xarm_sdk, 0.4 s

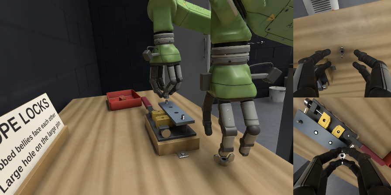R 530 -52 971, 0 0 -100, 61 -79 0, 0, tips 18 -6 146, 18 7 147, -18 6 146, -18 -6 145. L 488 182 922, 0 0 -100, 23 97 0, 58, tips 19 37 147, 18 -37 147, -18 -37 146, -18 38 147. Base. Camera 690 439 1100, -18 -95 -27, -98 21 -7
right.set_servo_cartesian([530.4, -51.8, 970.6, 179.8, 0.1, 37.5])
right.set_gripper_position(0)
right.move_thumb(18.4, -5.9, 145.8)
right.move_index(18.4, 6.8, 146.5)
right.move_middle(-18.4, 6.5, 145.7)
right.move_ring(-18.4, -6.4, 145.2)
left.set_servo_cartesian([487.9, 182.3, 921.8, -179.8, -0.1, 166.7])
left.set_gripper_position(392)
left.move_thumb(18.7, 37.0, 146.5)
left.move_index(18.4, -37.1, 146.6)
left.move_middle(-18.4, -37.3, 146.5)
left.move_ring(-18.4, 37.5, 146.8)
base.move(0.0, 0.0, 0.0)

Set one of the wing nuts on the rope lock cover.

right.set_servo_cartesian([529.6, -50.8, 965.6, 179.8, 0.2, 35.7])
right.set_gripper_position(1)
right.move_thumb(18.4, 26.2, 122.8)
right.move_index(18.4, -39.8, 106.9)
right.move_middle(-18.4, -37.0, 109.4)
right.move_ring(-18.4, 36.4, 110.3)
left.set_servo_cartesian([485.5, 182.3, 907.6, -180.3, -0.1, 167.2])
left.set_gripper_position(227)
left.move_thumb(18.7, 23.8, 146.6)
left.move_index(18.4, -24.2, 146.6)
left.move_middle(-18.4, -24.4, 146.5)
left.move_ring(-18.4, 24.6, 146.8)
